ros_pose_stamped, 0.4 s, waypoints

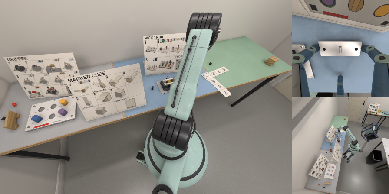R -8 -580 20, 0 0 -100, -96 -26 0, 120, tips 0 -66 146, 56 33 147, -63 36 147. Base. Head -63 57. Camera 4 148 708, 25 -48 -84, -89 -46 0
pose: {position: {x: -0.0076, y: -0.5805, z: 0.0201}, orientation: {x: -0.795, y: 0.607, z: 0.002, w: 0.001}}
gripper: {position: 0.1196}
thumb: {thumb_x: 0.0000, thumb_y: -0.0659, thumb_z: 0.1465}
index: {index_x: 0.0557, index_y: 0.0329, index_z: 0.1470}
middle: {middle_x: -0.0630, middle_y: 0.0364, middle_z: 0.1469}
base: {forward: 0.0000, left: 0.0000, turn_left: 0.000}
head: {pan: -1.098, tilt: 1.000}

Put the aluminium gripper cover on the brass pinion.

pose: {position: {x: -0.0053, y: -0.5774, z: 0.0533}, orientation: {x: -0.828, y: 0.561, z: -0.006, w: -0.013}}
gripper: {position: 0.1162}
thumb: {thumb_x: 0.0000, thumb_y: -0.0647, thumb_z: 0.1461}
index: {index_x: 0.0535, index_y: 0.0288, index_z: 0.1468}
middle: {middle_x: -0.0635, middle_y: 0.0366, middle_z: 0.1471}
base: {forward: 0.0000, left: 0.0001, turn_left: 0.000}
head: {pan: -1.096, tilt: 1.000}
